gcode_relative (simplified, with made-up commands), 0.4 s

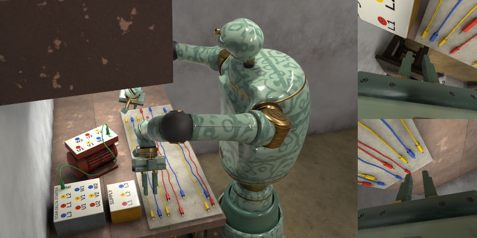R 507 -370 118, 8 -58 -81, 97 -14 20, 22. L 456 198 113, 3 58 -81, -96 -21 -18, 22. Base. Camera 474 1096 1020, -11 -82 -56, -99 13 0

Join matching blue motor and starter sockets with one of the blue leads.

T1 G91 G1 X-0.9 Y-20.7 Z-43.1 A-10.2 B9.2 C8.8 S22.2
T2 G91 G1 X-24.8 Y6.2 Z-41.3 A9.9 B8.6 C-7.3 S22.2
